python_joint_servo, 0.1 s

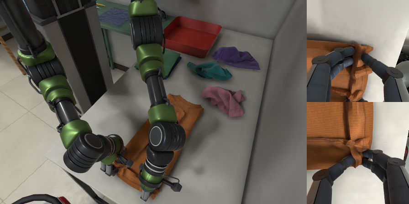R joints 17 -10 103 38 -108 73, 375 -247 20, 0 0 -100, 12 -99 0, 14, tips 0 -15 146, 12 17 146, -12 15 147. L joints -41 36 42 34 -50 122, 525 -228 20, 0 0 -100, 12 -99 0, 13, tips 0 15 146, 12 -15 146, -12 -16 146. Torso joints 696. Base. Camera 636 -367 659, -41 51 -76, 78 62 0
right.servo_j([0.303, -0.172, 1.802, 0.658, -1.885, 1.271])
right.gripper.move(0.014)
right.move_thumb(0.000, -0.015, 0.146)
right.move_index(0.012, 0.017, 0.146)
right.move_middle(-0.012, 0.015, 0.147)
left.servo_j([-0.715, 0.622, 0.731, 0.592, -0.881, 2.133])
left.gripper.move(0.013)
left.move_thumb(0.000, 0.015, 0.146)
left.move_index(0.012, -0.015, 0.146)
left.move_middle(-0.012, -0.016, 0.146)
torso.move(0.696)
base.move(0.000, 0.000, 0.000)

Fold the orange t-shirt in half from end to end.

right.servo_j([0.291, -0.175, 1.798, 0.660, -1.874, 1.278])
right.gripper.move(0.000)
right.move_thumb(0.000, -0.009, 0.146)
right.move_index(0.012, 0.013, 0.147)
right.move_middle(-0.012, 0.009, 0.147)
left.servo_j([-0.710, 0.610, 0.745, 0.590, -0.890, 2.133])
left.gripper.move(0.005)
left.move_thumb(0.000, 0.009, 0.145)
left.move_index(0.012, -0.011, 0.146)
left.move_middle(-0.012, -0.012, 0.146)
